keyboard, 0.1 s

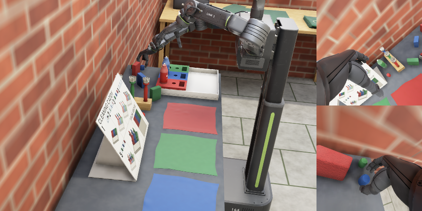R -59 962 2176, -11 98 -13, -74 1 67, 46, tips 13 10 104, 20 68 106, 5 69 105, -8 33 55, -18 33 50. L 77 609 1612, 0 100 0, 99 0 -15, 81, tips 13 10 103, 18 -89 104, 3 -90 105, -11 -90 102, -24 -88 86. Base. Camera 996, 2 50 87, 100 -4 0

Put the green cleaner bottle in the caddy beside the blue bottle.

R> f2 x1
